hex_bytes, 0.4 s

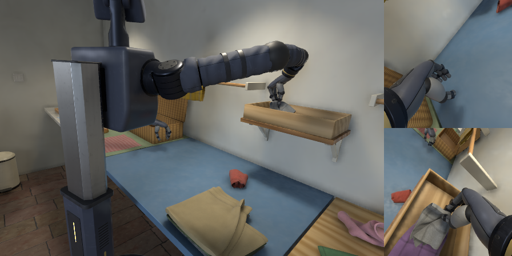R 414 140 1015, 16 99 -5, -55 14 82, 0, tips 15 33 124, 21 47 124, 5 47 125, -13 47 122, -27 49 109. L -163 448 1306, 14 99 4, -95 15 -28, 36, tips 15 -21 125, 21 -73 125, 4 -72 125, -13 -73 122, -27 -75 109. Base. Camera 556, 1 27 96, 100 -5 0

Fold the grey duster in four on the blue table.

80982C82681181A7FBFFF7FF80C7FD8008008008008008008008008008008008008008008008008008009FA800800800800800800800800800800800800800800800800800800
